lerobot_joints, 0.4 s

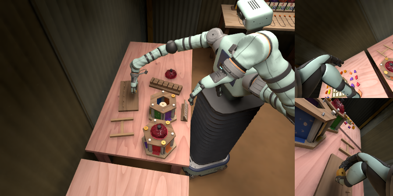R joints 52 44 -53 49 121 -63 -46, 576 -283 961, 0 -1 -100, 52 85 0, 19, tips 13 23 104, 20 54 105, 5 56 105. L joints 119 86 -68 86 141 -123 72, 421 342 1529, 0 0 -100, -100 0 0, 81, tips 13 10 103, 18 -89 104, 3 -90 105. Torso joints 409. Base. Camera 685 683 1987, -13 -64 -76, -97 24 -3
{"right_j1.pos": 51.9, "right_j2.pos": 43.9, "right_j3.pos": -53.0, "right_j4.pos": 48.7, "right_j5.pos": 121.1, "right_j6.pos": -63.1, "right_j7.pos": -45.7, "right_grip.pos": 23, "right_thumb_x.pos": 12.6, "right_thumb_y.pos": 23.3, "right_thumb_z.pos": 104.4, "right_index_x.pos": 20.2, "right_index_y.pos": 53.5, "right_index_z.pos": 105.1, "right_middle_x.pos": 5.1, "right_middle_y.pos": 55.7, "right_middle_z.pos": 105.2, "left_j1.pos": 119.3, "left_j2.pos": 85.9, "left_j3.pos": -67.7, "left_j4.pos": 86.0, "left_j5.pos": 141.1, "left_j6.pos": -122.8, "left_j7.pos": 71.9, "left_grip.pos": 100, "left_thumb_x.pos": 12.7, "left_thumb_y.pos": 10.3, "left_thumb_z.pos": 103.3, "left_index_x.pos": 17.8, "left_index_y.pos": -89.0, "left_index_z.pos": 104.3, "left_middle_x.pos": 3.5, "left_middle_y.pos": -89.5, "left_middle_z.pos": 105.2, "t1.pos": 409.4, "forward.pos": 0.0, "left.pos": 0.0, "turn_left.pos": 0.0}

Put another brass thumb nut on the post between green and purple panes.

{"right_j1.pos": 55.4, "right_j2.pos": 44.0, "right_j3.pos": -52.6, "right_j4.pos": 51.8, "right_j5.pos": 127.8, "right_j6.pos": -77.1, "right_j7.pos": -50.2, "right_grip.pos": 5, "right_thumb_x.pos": 13.4, "right_thumb_y.pos": 34.5, "right_thumb_z.pos": 101.8, "right_index_x.pos": 19.2, "right_index_y.pos": 47.8, "right_index_z.pos": 103.5, "right_middle_x.pos": 5.1, "right_middle_y.pos": 50.9, "right_middle_z.pos": 103.3, "left_j1.pos": 119.3, "left_j2.pos": 85.9, "left_j3.pos": -67.6, "left_j4.pos": 86.0, "left_j5.pos": 141.1, "left_j6.pos": -122.8, "left_j7.pos": 71.9, "left_grip.pos": 100, "left_thumb_x.pos": 12.7, "left_thumb_y.pos": 10.3, "left_thumb_z.pos": 103.3, "left_index_x.pos": 17.8, "left_index_y.pos": -89.0, "left_index_z.pos": 104.3, "left_middle_x.pos": 3.5, "left_middle_y.pos": -89.5, "left_middle_z.pos": 105.2, "t1.pos": 409.1, "forward.pos": -0.1, "left.pos": -0.1, "turn_left.pos": 0.0}
